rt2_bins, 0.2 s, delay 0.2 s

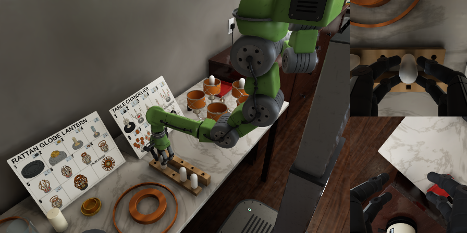R 335 -559 346, -1 1 -100, 70 71 0, 60, tips 19 -38 147, 18 38 147, -18 38 146, -18 -38 147. L 449 263 88, 0 0 -100, 100 -4 0, 24, tips 18 20 146, 18 -20 147, -18 -20 147, -18 20 147. Base. Camera -182 807 923, 56 -59 -58, -76 -65 -8

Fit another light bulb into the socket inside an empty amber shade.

0 128 128 128 128 128 128 133 128 128 128 128 128 128 128 128 128 128 128 128 128 128 127 128 128 128 207 128 128 128 128 128 128 128 128 128 128 128 128 128 128 128
